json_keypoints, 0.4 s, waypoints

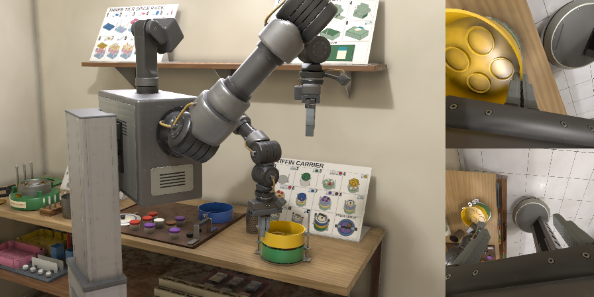R 414 -263 515, 0 0 -100, -64 -77 0, 110. L 482 53 101, 0 0 -100, -99 11 0, 2. Camera -431 -1314 715, 47 86 -19, 88 -48 0
{"right": {"points": [414.2, -263.9, 635.0, 455.8, -213.6, 515.1, 372.2, -313.2, 514.8]}, "left": {"points": [482.0, 52.5, 221.0, 471.3, 53.9, 101.0, 493.0, 51.5, 101.1]}}

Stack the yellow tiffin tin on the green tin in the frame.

{"right": {"points": [413.8, -264.0, 635.1, 455.5, -213.7, 515.2, 371.8, -313.3, 514.9]}, "left": {"points": [481.3, 52.6, 214.6, 464.2, 54.6, 94.5, 499.8, 50.7, 94.7]}}
